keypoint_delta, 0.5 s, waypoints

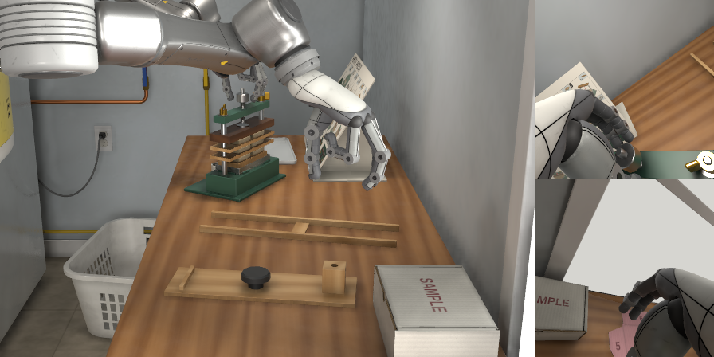R 105 337 1071, 0 100 0, 87 0 -50, 66, tips 12 10 134, 26 92 136, 7 92 135, -11 44 71. L -63 405 1923, -1 100 0, -100 -1 -1, 39, tips 14 -23 134, 25 -78 136, 7 -78 135, -11 -43 71. Base. Camera 639, 0 31 95, 100 0 0

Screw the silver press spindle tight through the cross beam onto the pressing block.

R500500500496500502504500497t500500500m500500500r500500500 L501501499528500446475499554t500500500i500499500m500500500r500500500
